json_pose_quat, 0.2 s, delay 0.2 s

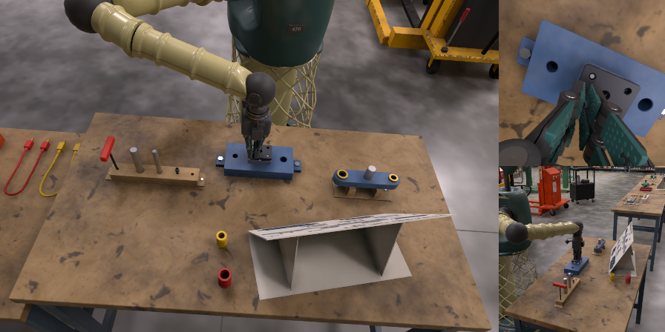R 629 -206 956, 0 0 -100, 7 100 0, 6. Camera 1292 -349 1744, -60 12 -79, 13 99 6
{"arm": {"position": [0.629, -0.206, 0.956], "rotation": [0.001, 0.035, 0.999, -0.002], "gripper": 0.006}}

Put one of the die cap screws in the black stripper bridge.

{"arm": {"position": [0.629, -0.206, 0.953], "rotation": [0.003, 0.428, 0.904, 0.000], "gripper": 0.000}}
